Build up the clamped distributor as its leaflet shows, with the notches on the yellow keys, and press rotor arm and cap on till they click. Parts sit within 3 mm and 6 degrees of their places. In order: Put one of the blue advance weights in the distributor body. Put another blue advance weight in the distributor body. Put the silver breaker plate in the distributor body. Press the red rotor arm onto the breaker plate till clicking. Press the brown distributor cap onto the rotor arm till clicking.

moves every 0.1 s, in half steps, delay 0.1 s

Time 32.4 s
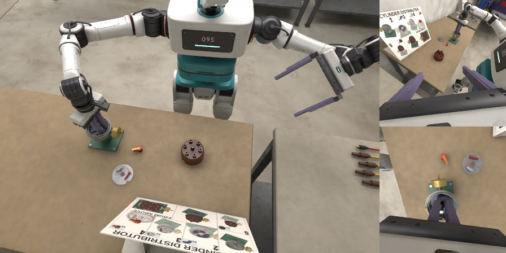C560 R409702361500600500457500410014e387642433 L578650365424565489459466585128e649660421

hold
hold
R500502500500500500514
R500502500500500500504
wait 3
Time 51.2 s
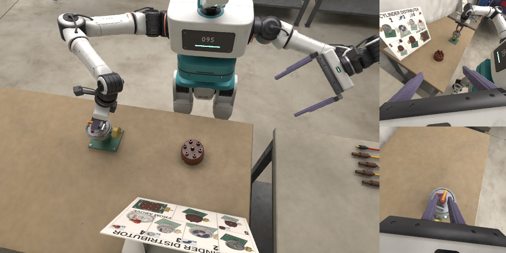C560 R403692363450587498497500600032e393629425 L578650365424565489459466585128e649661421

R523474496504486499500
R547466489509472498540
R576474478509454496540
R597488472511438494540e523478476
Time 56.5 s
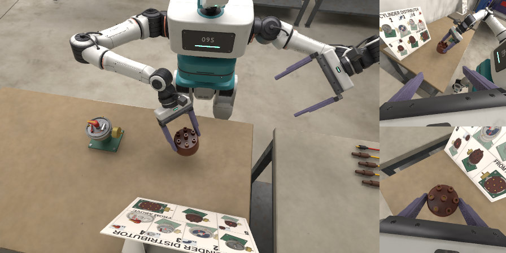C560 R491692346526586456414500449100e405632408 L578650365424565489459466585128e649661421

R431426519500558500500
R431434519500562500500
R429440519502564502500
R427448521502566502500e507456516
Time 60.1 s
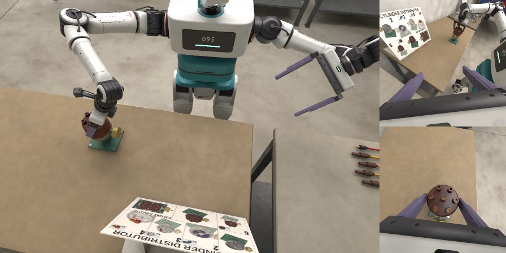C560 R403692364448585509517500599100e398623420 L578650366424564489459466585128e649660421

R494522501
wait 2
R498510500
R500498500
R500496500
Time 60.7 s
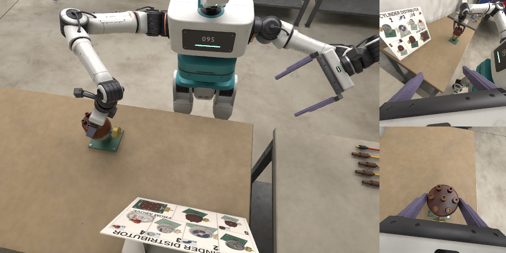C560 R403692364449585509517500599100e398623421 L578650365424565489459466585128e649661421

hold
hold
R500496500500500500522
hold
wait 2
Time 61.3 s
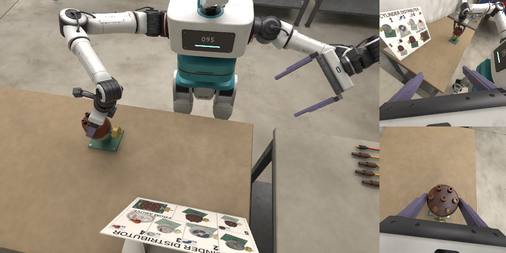C560 R403692364450586509517500599100e398623421 L578650365424565489459466585128e649661421

hold
hold
hold
hold
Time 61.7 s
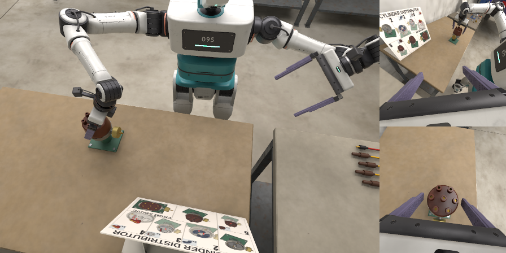C560 R403692364449586509517500599122e398623421 L578650365424565489459466585128e649660421

hold
R500496500
R500488500
R500468500
R496446501
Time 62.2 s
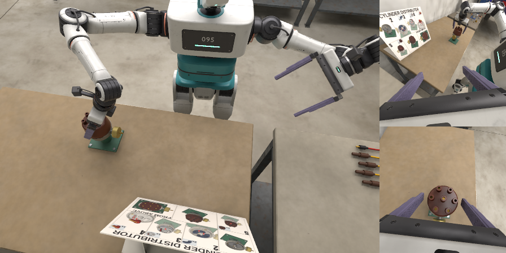C560 R403689364449586509517500599122e398621421 L578650365424565489459466585128e649660421

R475424512500500502500
R453412523499500504506e485476544
R445420530e482480550
R451436533500500498500
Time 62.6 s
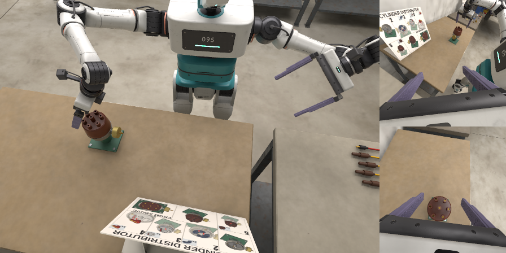C560 R394671368448585508517501599123e396617430 L578650365424565489459466585128e649661421

R464456528
R476476518502502500500
R488490508
hold
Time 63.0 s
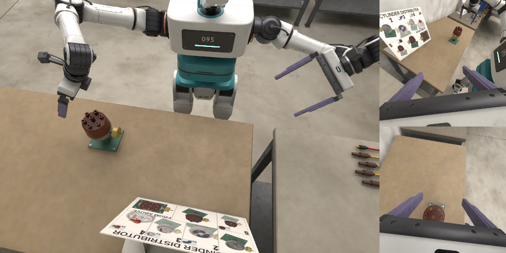C560 R389665372450586509517500598128e393617435 L578650365424565489459466585128e649661421

hold
hold
hold
hold
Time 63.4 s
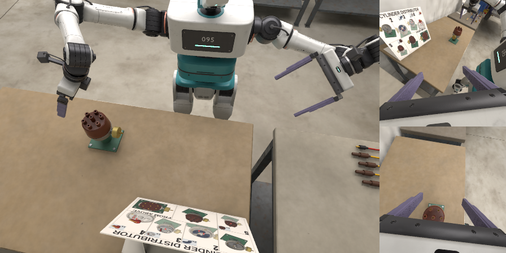C560 R389665372449586509518500598128e393617434 L578650365424565489459466585128e649661421

hold
hold
hold
hold
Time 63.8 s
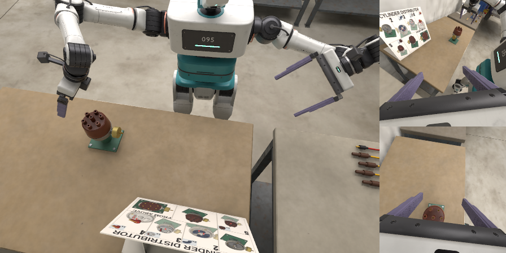C560 R389665372449586509518500598128e393617434 L578650365424565489459466585128e649661421

done
